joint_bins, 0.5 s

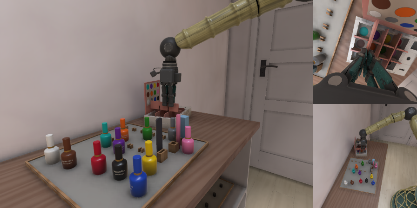R joints 151 52 11 95 -58 -64 12, 716 -572 105, 5 -1 -100, -1 -100 1, 3. Torso joints 479. Camera 433 110 256, 44 -87 -21, -90 -44 -3

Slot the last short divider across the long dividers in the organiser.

124 128 127 129 127 133 129 0 128
